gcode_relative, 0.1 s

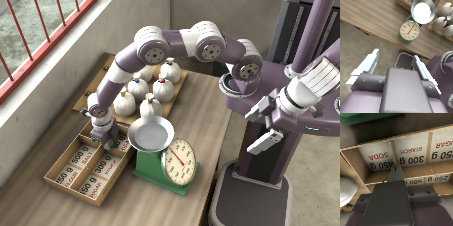R 305 -598 857, 0 0 -100, 99 -11 0, 2. L 363 -115 1197, 10 -46 -88, -98 -22 0, 94. Base. Camera 921 -148 1862, -63 -21 -75, -31 95 -1

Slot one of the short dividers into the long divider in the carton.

T1 G91 G1 X0.0 Y0.0 Z0.0 A0.0 B0.0 C0.0 S0.0
